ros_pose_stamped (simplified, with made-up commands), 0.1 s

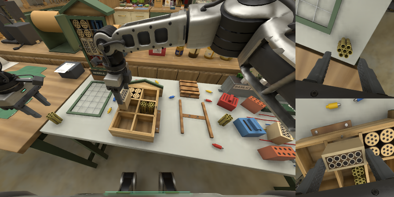R 411 104 138, 0 0 -100, 99 -16 0, 73. L 357 443 105, 0 0 -100, -100 -4 0, 50. Base. Head 0 49. Camera 118 0 443, 66 0 -75, 0 -100 0
right_pose: {position: {x: 0.4109, y: 0.1040, z: 0.1381}, orientation: {x: 0.762, y: 0.648, z: 0.001, w: 0.001}}
right_gripper: {position: 0.0727}
left_pose: {position: {x: 0.3573, y: 0.4428, z: 0.1049}, orientation: {x: 0.720, y: -0.694, z: 0.001, w: 0.000}}
left_gripper: {position: 0.0499}
base: {forward: 0.0000, left: 0.0000, turn_left: 0.000}
head: {pan: -0.001, tilt: 0.849}

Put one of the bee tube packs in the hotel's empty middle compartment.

right_pose: {position: {x: 0.4116, y: 0.1041, z: 0.1354}, orientation: {x: 0.762, y: 0.648, z: 0.001, w: 0.001}}
right_gripper: {position: 0.0704}
left_pose: {position: {x: 0.3574, y: 0.4427, z: 0.1049}, orientation: {x: 0.720, y: -0.694, z: 0.001, w: 0.000}}
base: {forward: 0.0001, left: 0.0000, turn_left: 0.000}
head: {pan: -0.001, tilt: 0.847}
